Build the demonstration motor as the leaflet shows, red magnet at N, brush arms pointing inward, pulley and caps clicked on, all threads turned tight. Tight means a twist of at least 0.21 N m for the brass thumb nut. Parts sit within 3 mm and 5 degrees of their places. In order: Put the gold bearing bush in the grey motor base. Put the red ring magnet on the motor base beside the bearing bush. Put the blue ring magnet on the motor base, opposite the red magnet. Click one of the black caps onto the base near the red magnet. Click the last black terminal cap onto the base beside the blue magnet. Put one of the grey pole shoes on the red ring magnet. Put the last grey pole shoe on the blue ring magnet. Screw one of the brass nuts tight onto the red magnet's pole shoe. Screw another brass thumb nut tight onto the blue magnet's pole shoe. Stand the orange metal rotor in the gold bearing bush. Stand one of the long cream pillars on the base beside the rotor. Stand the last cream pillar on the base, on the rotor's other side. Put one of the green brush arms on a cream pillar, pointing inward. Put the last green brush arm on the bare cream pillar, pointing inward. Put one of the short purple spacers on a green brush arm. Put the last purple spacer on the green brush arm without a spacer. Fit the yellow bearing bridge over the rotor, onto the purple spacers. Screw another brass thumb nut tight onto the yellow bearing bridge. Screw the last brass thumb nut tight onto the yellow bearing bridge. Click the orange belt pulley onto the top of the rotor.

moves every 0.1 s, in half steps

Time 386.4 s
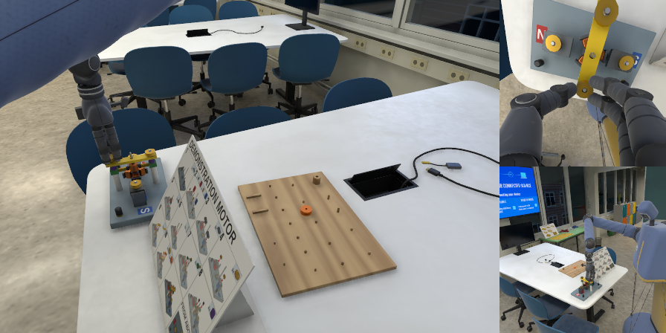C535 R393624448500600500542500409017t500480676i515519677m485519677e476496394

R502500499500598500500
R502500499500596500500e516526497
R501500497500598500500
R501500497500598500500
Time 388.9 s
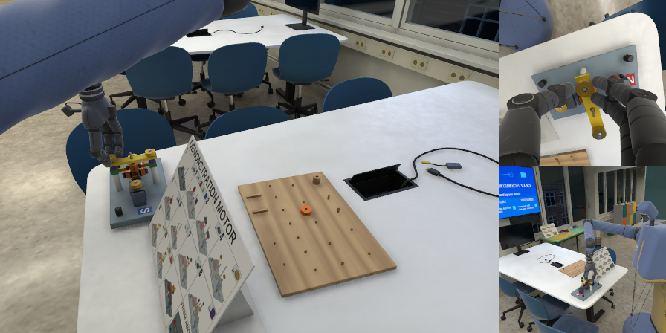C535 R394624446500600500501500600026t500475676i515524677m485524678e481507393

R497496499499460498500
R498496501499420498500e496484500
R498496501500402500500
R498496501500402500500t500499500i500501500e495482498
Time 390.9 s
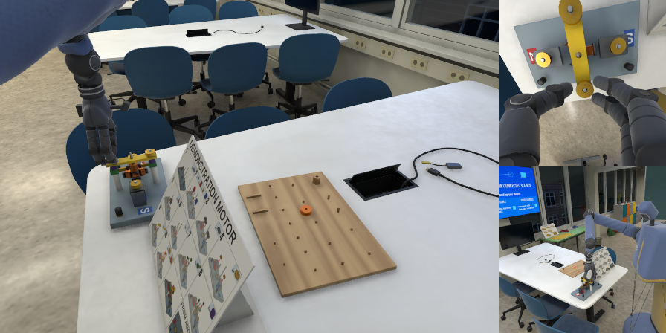C535 R393623448500600499519499402031t500473676i515526678m485526678e470484393

R497498497502400499500
R494496496502400499500e484474499
R495496498500402500500
R495498498500402500500e482476499
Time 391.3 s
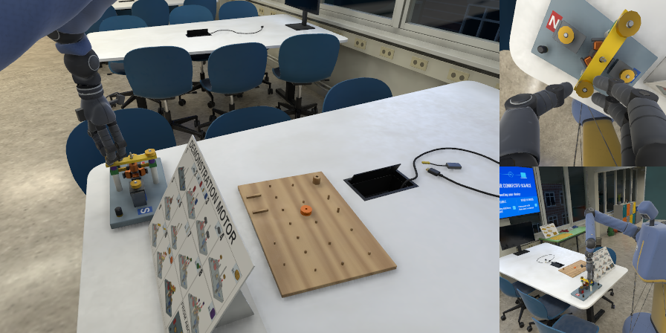C535 R393623448500600500579500439031t500473676i515526678m485526678e466478393

R497500497500400500500
R497498497500400500500
R497498495499400498500e480476500
R498496496499402498500
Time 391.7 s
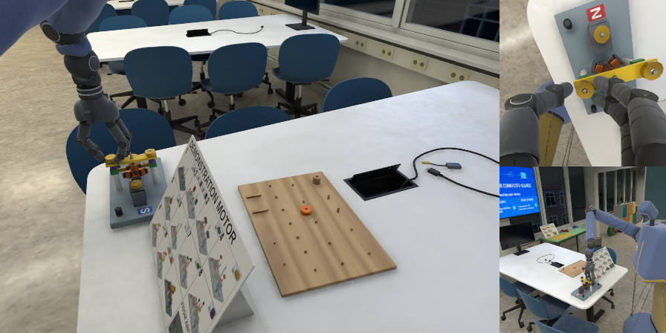C535 R393624447500600500600500508031t500473676i515526678m485526678e462473393

R497496497500402500500
R499498498500404500500t500503500i500497500m500496500e483476497
R499498498500416500500t500509500i500496500
R499498498500434500500t500504500m500496500
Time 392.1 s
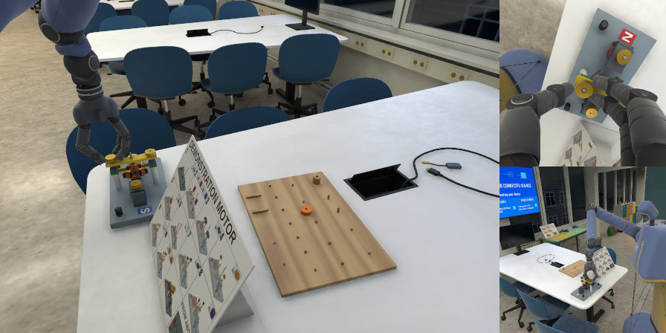C535 R393624447500600500573500568025t500476676i515524678m485523678e457467393

R499498498500464500500t500504500i500496500m500496500
Rt500498500i500496500m500501500
R497498499500498500500t500499500m500501500
Rt500505498i500498499m500496499
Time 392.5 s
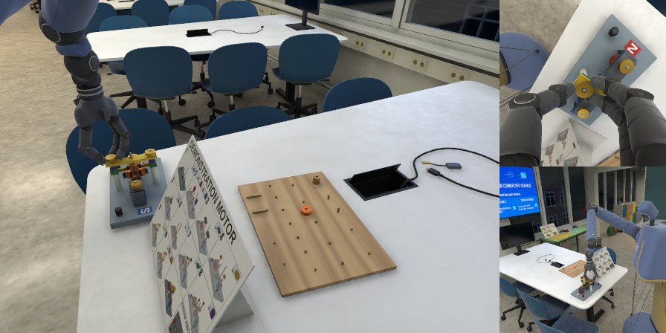C535 R393624447500600500561501579022t500477676i515520678m485523678e457466392

Rt500514495i500492497m500489497
hold
R497496499502508499500t500515494i500489496m500488496
R498496501500540500500t500517493i500488495m500487495
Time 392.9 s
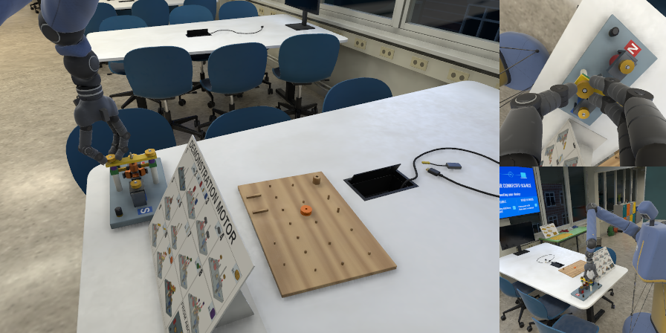C535 R393624447500600500562500578017t500480676i515519677m485520678e457466392

R498496501500576500500e519522502
R498496501500594500500t500518493i500487496m500485495
R496496502500598500500t500521491i500486495m500484494e523528503
R498496501500598500500t500523490i500483494m500481493
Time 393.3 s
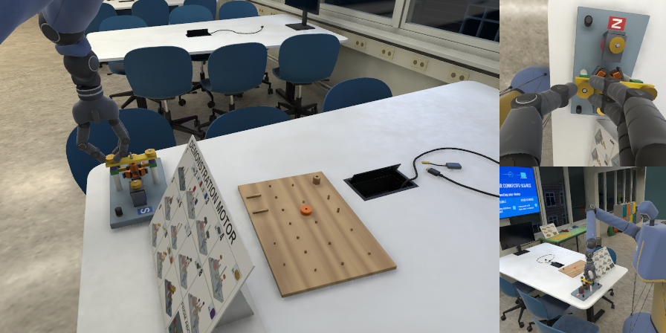C535 R393624447500600500596501529016t500480676i515518677m485520677e461471393

R498496501500598500500t500524489i500483493e521528502
R498496501500598500500
R498496501500596500500
R498496501500598500500e521528502
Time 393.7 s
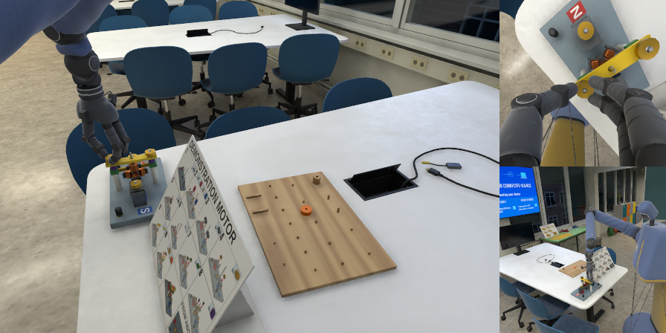C535 R393624448500600500591500459016t500481676i515518677m485519677e465477393

R498496501500598500500
R500496500500598500500
R500496500500596500500e520528500
R500496500500598500500
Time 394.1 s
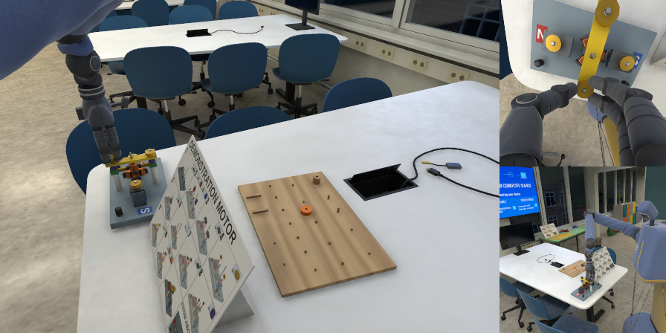C535 R393624448499600500542500409016t500481676i515518677m485519677e469483393

R500496500500598500500
R500496500500598500500e520528500
R499496498500598500500
R499496498500598500500e515526500
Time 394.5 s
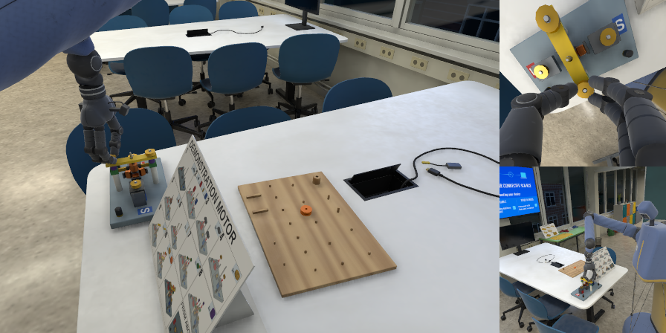C535 R394624448499600500473499404015t500481676i515518677m485520678e473488393

R499498498500596500500
R499496498500598500500e514524498
R499496498500598500500
R498496496500598500500m500480492
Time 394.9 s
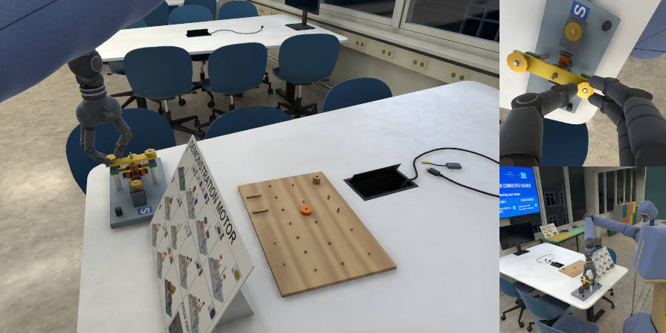C535 R394624448499600500417499444015t500481675i515518677m485520678e476493393

R498496496500598500500e513526499
R498498496500598500500
R497496497500596500500e509522500
R497496497500598500500
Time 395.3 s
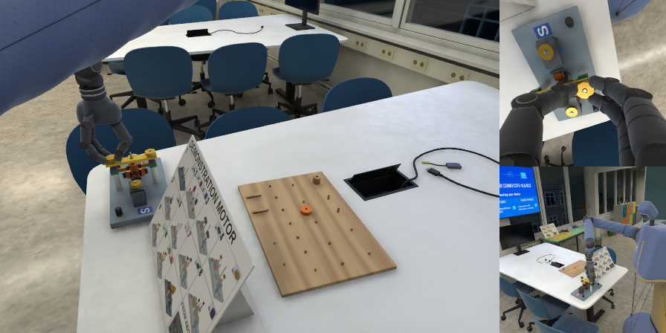C535 R394624447499600500401499511015t500481675i515518677m485520678e479498392

R497498497500600500500
R497498497500598500500e509524500
R497496497500596500500
R495496498500598500500e505520502
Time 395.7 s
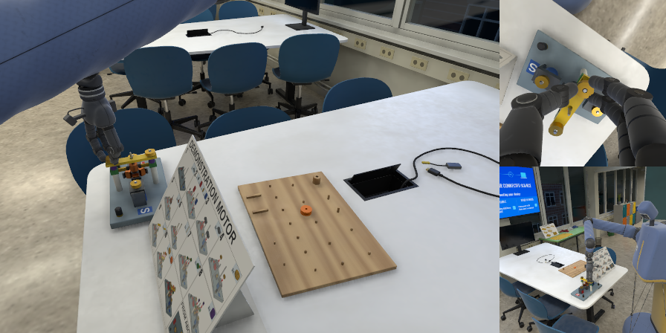C535 R394624447500600500432500573015t500481675i515518677m485520678e480503393

R496498500500598500500t500518492i500487495m500485494
R496498500500598500500t500506498i500496499m500495499
R496496500500592500500t500499500i500501500m500501500e508516498
R497498499500558500500t500498500i500502500m500502500e500500500
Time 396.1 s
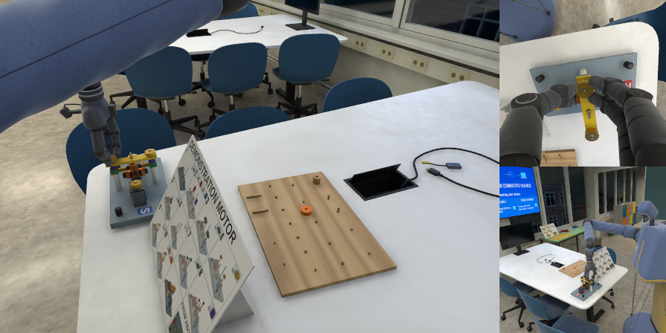C535 R393624447500600500495500600018t500479676i515519677m485520678e481507393

R497498499500522500500t500498500i500503500m500503500e496488500
Rt500497500i500504500m500504500
hold
Ri500503500
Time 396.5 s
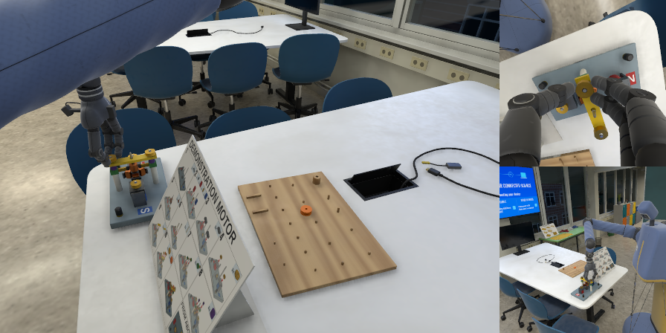C535 R393624447500600500505500600025t500476676i515523677m485524678e480505393

Ri500501500
R497496499500492500500t500499500i500501500
R499496498500462500500t500498500i500501500m500501500e498488496
R500496500500428500500
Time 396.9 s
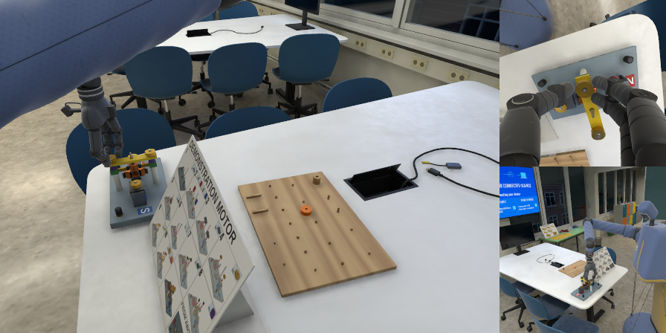C535 R393624447500600500494500600028t500475676i515524677m485525678e480503393

R500496500499410498500t500498500i500501500
R500498500499406498500e497482497
R501498502500406500500
R501496502500406500500
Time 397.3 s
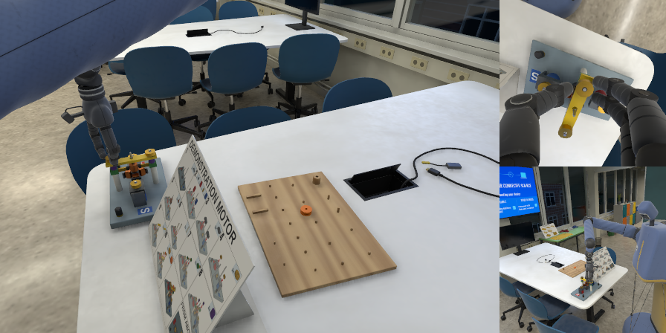C535 R394624447500600500434500575030t500473676i515525677m485526678e479499393

R498498501500406500500e493480499
R498498501501406497500
R499498503501406497500
R496498502500404500500e491484500
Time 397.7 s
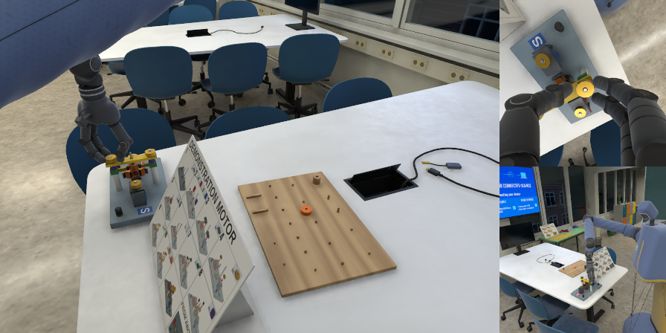C535 R394624447500600500401500516030t500473676i515525677m485526678e477495393

R498498501500406500500
R499496503500406500500e488478499
R497496503500408500500
R495498503500406500500
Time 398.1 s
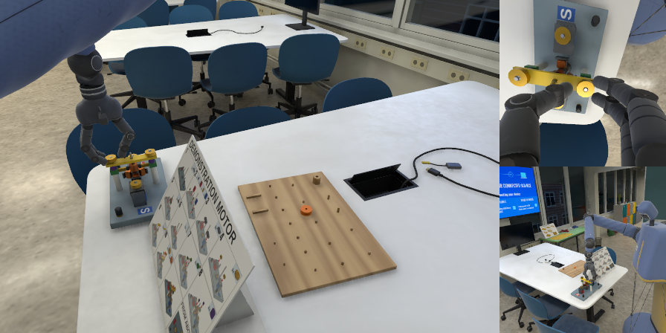C535 R394624448499600500414499450030t500473676i515525677m485526678e474490393

R496498502501406497500e486478502
R496496502501406497500
R494496501500406500500e485476500
R496498500500406500500
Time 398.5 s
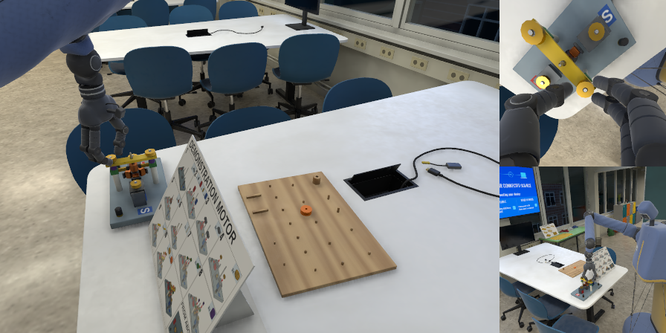C535 R394624448500600499465499406030t500473676i515525677m485526678e471485393

R496498500500406500500
R495498498500406500500e485478500
R493498499500406500500
R495496498502406499500
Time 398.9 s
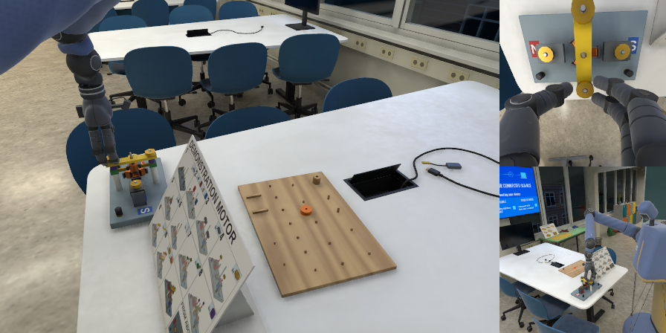C535 R393624448500600499532500405030t500473676i515525677m485526678e467479393

R495498498502406499500e482478499
R497498497500406500500
R497498497500406500500
R497498497500406500500e480476500
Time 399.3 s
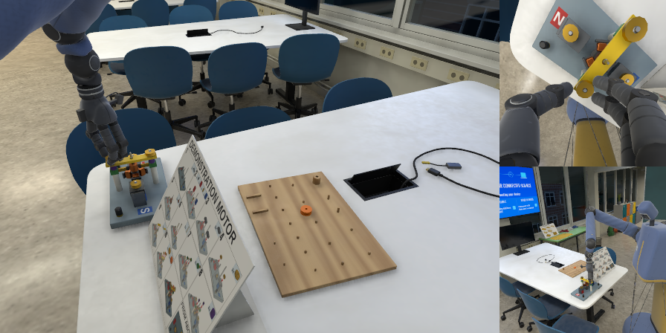C535 R393624448499600500585500447030t500473676i515525677m485526678e463474393

R497498497499406498500
R495496498499406498500
R496498495500406500500
R498496496500406500500e482476495
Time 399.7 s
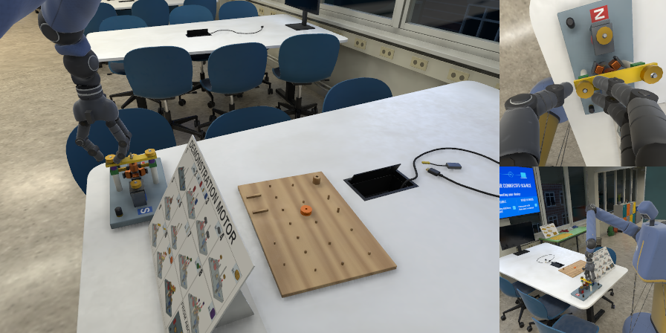C535 R392624448500600499599500513030t500473676i515525677m485526678e458469393

R500498496500406500500
R499498498500408500500t500503500i500497500m500496500
R499498498500424500500t500504500m500495500e482482499
R499498498500440500500i500496501m500495500
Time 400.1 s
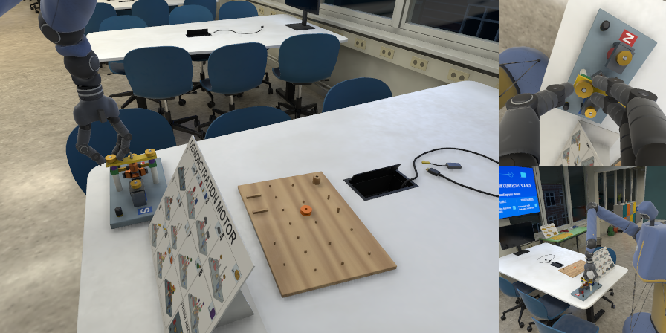C535 R393624447500600500572501570026t500475676i515523677m485523678e454464392

R497498499500466500500t500504501i500496501m500495500
R497498499t500504500i500496500m500495500
Rt500504500i500496500m500501500
R497498499500500500500t500505498i500496498m500496498
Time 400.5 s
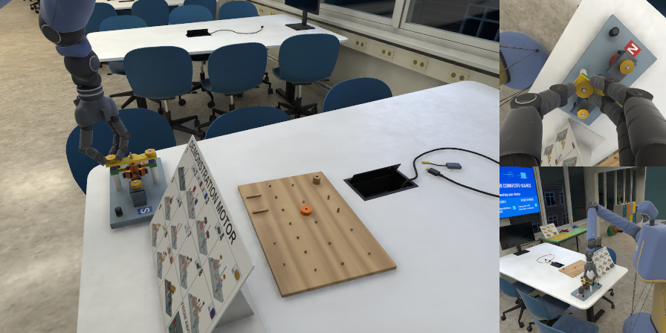C535 R393624447500600499560501580019t500478677i515520678m485521678e452462392

Rt500514494i500489496m500488495
Rt500517493i500487495m500485495
R497498499502506499500t500517493i500487495m500485495
R497496499502540499500t500517493i500487495
R496496500500576500500
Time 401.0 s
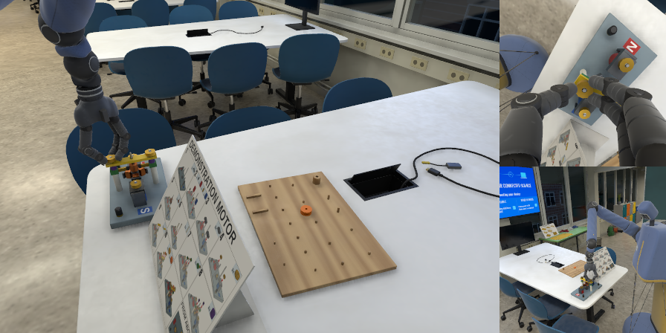C535 R393624447500600500569500572016t500480676i515518677m485519678e454463392

R496498502500594500500t500518492i500486495m500484494e526528504
R496496502500596500500t500520491i500484494m500483494
R496496502500596500500t500523490i500483493m500481493e526530504
R496498502501598502500t500524489i500482493m500480492e525528502
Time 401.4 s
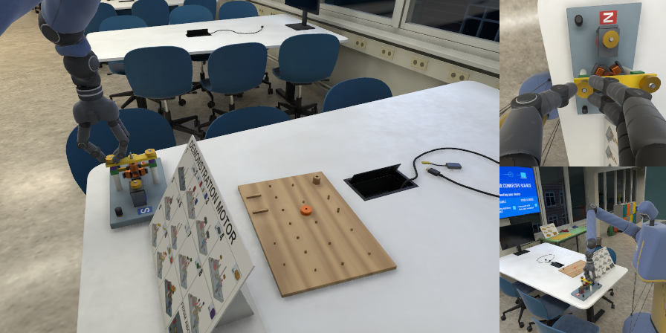C535 R393624447500600500599500512015t500480676i515518677m485518678e459469393

R496496502501598502500t500523489m500481492
R499496503500598500500i500483493
R499498503500596500500t500522490m500482493
R499496503500598500500e522528501
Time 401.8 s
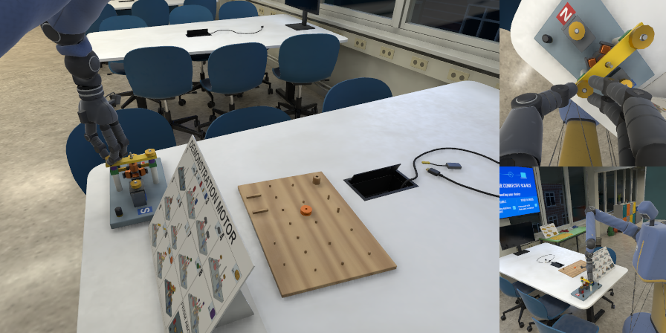C535 R393624448500600500583500444015t500480676i515518677m485518678e464475393

R499496503500598500500
R501496502500598500500
R500496500500596500500e523528498
R500498500502596499500
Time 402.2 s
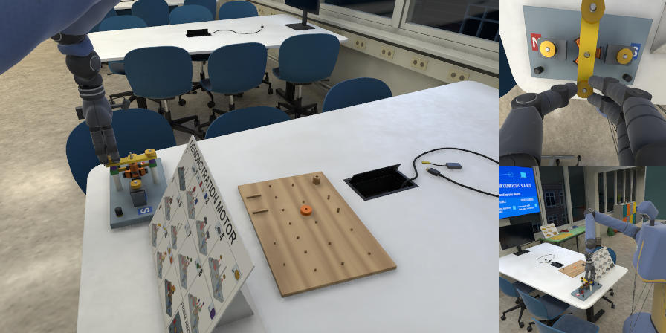C535 R393624448500600499527499404015t500480676i515518677m485519678e468481393

R500496500502598499500e520526500
R500496500500598500500t500521491i500484494
R500498500501598502500e521528497
R502496499500598500500
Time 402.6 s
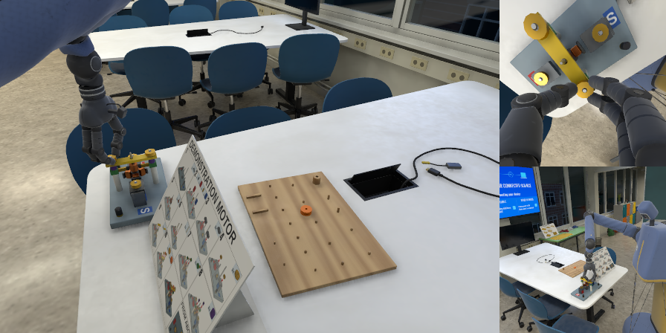C535 R394624448499600500458499409015t500480676i515518677m485519678e472486393

R501496497500598500500
R501498497500598500500e515528500
R499498498500596500500
R498496496500596500500t500520491m500482493e513524499
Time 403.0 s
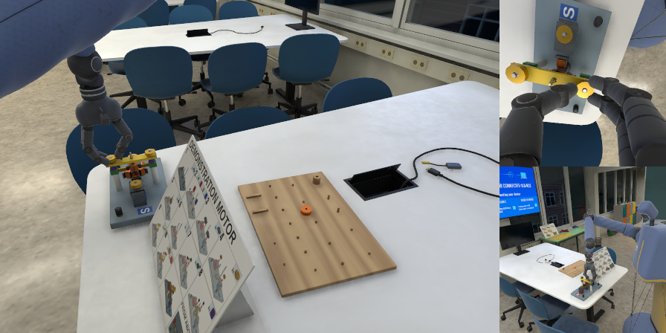C535 R394624448499600500409499459015t500481676i515518678m485519678e475491393

R498498496500596500500t500519491i500484494m500483493
R498498496500600500500i500485494e513522499
R498496496500598500500
R498496496499596498500i500484494
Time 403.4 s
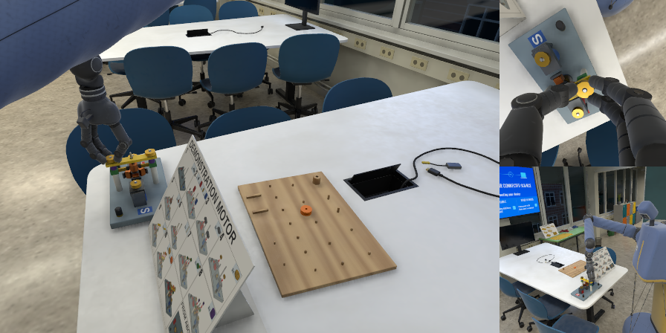C535 R394624447499600500404499528015t500481676i515518678m485519678e478496392

R497498497499598498500e510526502
R497498497500598500500
R497496497500596500500e511524499
R497496497500598500500t500516494i500487496m500486495
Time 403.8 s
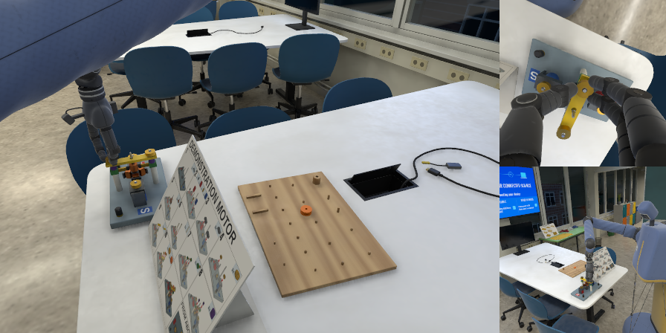C535 R394624447499600500445500583015t500480676i515518678m485519678e480501393

R495496498500600500500t500505498i500496499m500495499e505520502
R495496498500592500500t500499500i500501500m500501500
R497498497500558500500t500498500i500502500m500502500e500502500
Rt500497500i500503500m500503500e496486500
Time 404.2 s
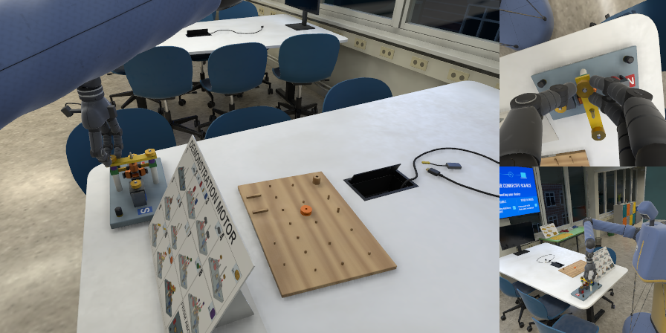C535 R393624447500600500502500600020t500478676i515520678m485521678e480504393

Rt500496500i500504500m500503500
R497498499500500500500t500496500i500505500m500505500
Rt500497500i500505499
Ri500503500m500502500
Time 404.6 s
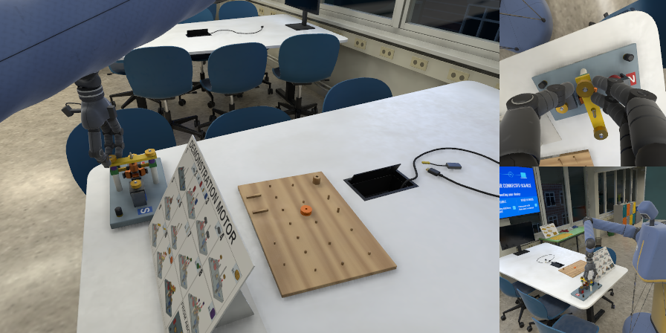C535 R394624446500600500504500600029t500474676i515525678m485525678e480502393

R497496499500494500500t500499500i500501500
R498494501500462500500
R498494501499426498500t500499500e495482498
R500496500499410498500
